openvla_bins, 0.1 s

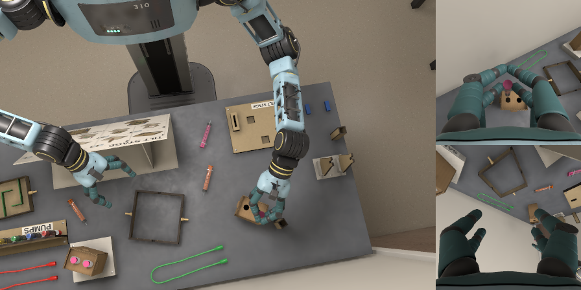R -271 109 1052, 46 50 73, 59 -79 17, 84, tips 19 -50 131, 19 50 131, -19 50 131, -19 -50 131. L 116 188 1055, -29 87 41, -93 -35 8, 0, tips 18 4 130, 19 -9 131, -19 -15 131, -19 13 131. Base. Camera 2101, 0 -21 -98

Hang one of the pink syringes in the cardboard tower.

128 128 128 128 128 128 191 128 128 128 128 128 128 128 128 128 128 128 128 128 128 134 128 128 128 0 128 128 128 128 128 128 128 128 128 128 128 128 128 128 128
